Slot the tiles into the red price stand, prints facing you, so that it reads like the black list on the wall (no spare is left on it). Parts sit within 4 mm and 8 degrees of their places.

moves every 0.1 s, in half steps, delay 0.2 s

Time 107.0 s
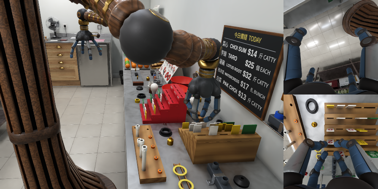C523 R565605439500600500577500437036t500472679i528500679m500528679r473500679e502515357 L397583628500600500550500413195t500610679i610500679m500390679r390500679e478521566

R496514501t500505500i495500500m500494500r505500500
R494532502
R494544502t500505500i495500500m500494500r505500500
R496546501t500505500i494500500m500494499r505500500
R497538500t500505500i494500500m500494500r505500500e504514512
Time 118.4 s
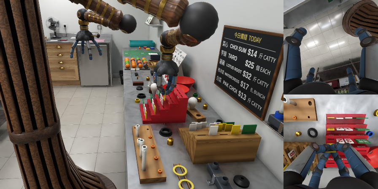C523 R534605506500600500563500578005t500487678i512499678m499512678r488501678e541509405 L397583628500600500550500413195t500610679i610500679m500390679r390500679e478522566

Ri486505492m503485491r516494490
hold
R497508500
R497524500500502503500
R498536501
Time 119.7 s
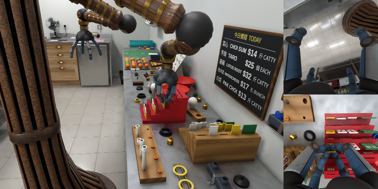C523 R534618507498600500564501577005t500487678i512499678m499512678r488500678e539516408 L397583628500600500550500413195t500610679i610500679m500390679r390500679e478522566

hold
hold
hold
R497500500t500506497i493503496m502493496r508496495
Rt500500501i499500500m500499500r501500500
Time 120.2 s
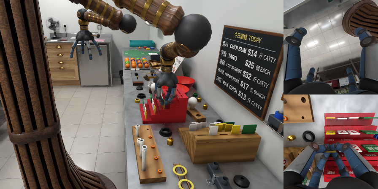C523 R534620507499600500564501577005t500487678i512499678m499512678r488500678e538517408 L397583628500600500550500413195t500610679i610500679m500390679r390500679e478522566

Rt500499500i501500500m500501500r499500500
Rt500498500i502500500m500501500r499500500
R498498501t500498499i502501499m501502499r498499499
R498494501t500497499i503501499m501503499r498499499
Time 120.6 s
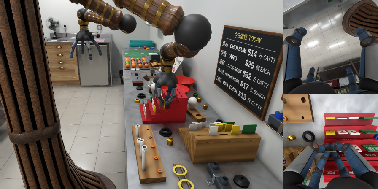C523 R534621507499600500564501577009t500486679i513498678m499514679r486501679e538517408 L397583628500600500550500413195t500610679i610500679m500390679r390500679e478522566

R497482500t500490500i510501500m501510500r490499500
R499470498t500487500i514501501m501513500r486499500
R502458496500502500500t500491501i511501502m500511501r489499501
R509448489499508498500m500506501e508472487
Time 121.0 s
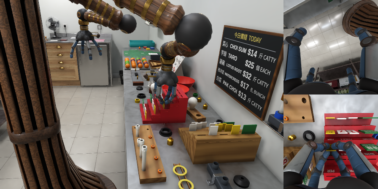C523 R534617507499600500564501577026t500476678i522499677m500522678r478500678e539515407 L397583628500600500550500413195t500610679i610500679m500390679r390500679e478522566

R533448467499520496500r498500501e501468467
R557452442499534496500e491472445
R576456427499544496500e482476432
R584462418498548494500e478480435
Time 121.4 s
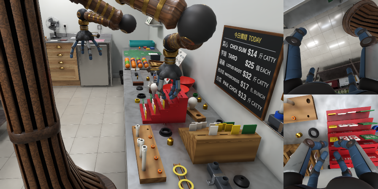C523 R540608501501600500572500569035t500472679i527500679m500527678r472500679e539511403 L397583628500600500550500413195t500610679i610500679m500390679r390500679e478521566

R588468416497550492500e477484443
R588472416497552492500e477486450
R589474418497552492500e481484459
R589476415494552492500e485486469
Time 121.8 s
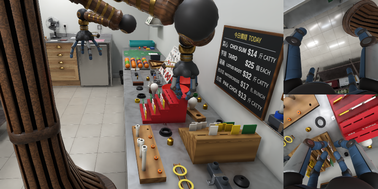C523 R559600484505600498592496538036t500472679i527500679m500527678r472500679e534506387 L397582628500600500550500413195t500610679i610500679m500390679r390500679e478521566

R589478415494552492500e489490478
R589482418494552495500e495490486
R590484417494552495500e499494496
R590486417493552493500e505494504
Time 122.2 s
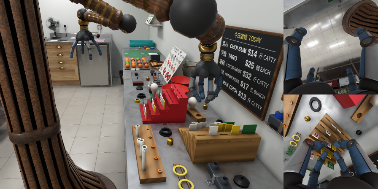C523 R580595465507599492600492499036t500472679i527500679m500527678r472500679e530503379 L397583628500600500550500413195t500610679i610500679m500390679r390500679e478521566

R589492415491552494500e511494512
R589496418492552496500e518494522
R580502426492546496500
R567510438492538496500
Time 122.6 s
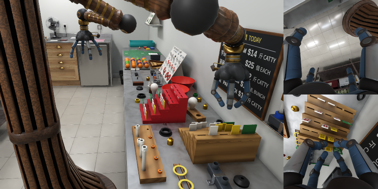C523 R600593445505599484591489460036t500472679i527500679m500527678r472500679e530501378 L397583628500600500550500413195t500610679i610500679m500390679r390500679e478521566

R544518459495526496500
R524522478496514498500
R506514491
hold
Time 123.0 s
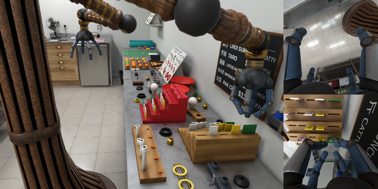C523 R614597433501598480577486438036t500472679i527500679m500527678r472500679e533503384 L397583628500600500550500413195t500610679i610500679m500390679r390500679e478521566

R497498502500500497500
hold
R497502502t500503500i497500500m500498500r502500500
R497516502t500505500i495500500m500496500r505500500
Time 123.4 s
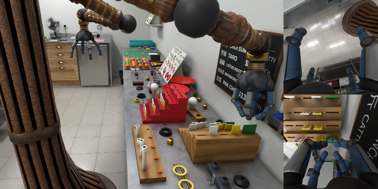C523 R615598432502598479577485438036t500472679i527500679m500527678r472500679e533503384 L397583628500600500550500413195t500610679i610500679m500390679r390500679e478522566

R497534502t500505500i495500500e504514517
R496544501t500505500i495500500m500496500r505500500e504518519
R497544500t500505500i494500500m500496500r505500500e501522519
R497536500504500499500t500505500i494500500m500496500r505500500e498522514
